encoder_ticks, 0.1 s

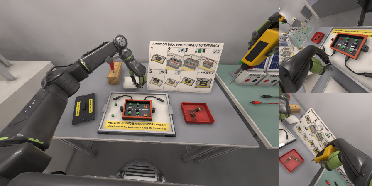R joints 120 69 -78 90 99 -93 5, 455 -379 331, 0 0 -100, 94 34 0, 36, tips 17 21 124, 21 72 126, 4 72 125, -13 67 121, -28 67 109. L joints 82 19 -70 61 112 -91 -75, 519 41 87, 0 -3 -100, 48 88 -2, 16, tips 15 -31 124, 24 -62 126, 6 -62 125, -10 -43 57, -22 -41 52. Torso joints 392. Base. Head 4 48. Camera 102 3 479, 66 4 -75, 7 -100 0
3409,2838,1163,3075,3175,993,2108,36,17,21,124,21,72,126,4,72,125,-13,67,121,-28,67,109,2976,2261,1248,2746,3321,1014,1191,16,15,-31,124,24,-62,126,6,-62,125,-10,-43,57,-22,-41,52,392,0,0,2048,2091,2598

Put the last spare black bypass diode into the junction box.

3409,2839,1163,3076,3175,993,2109,21,18,55,112,21,52,120,4,61,122,-12,63,120,-28,67,109,2979,2223,1220,2787,3358,926,1078,1,16,-40,122,23,-59,124,6,-59,124,-10,-43,57,-21,-41,51,394,0,0,2048,2092,2598
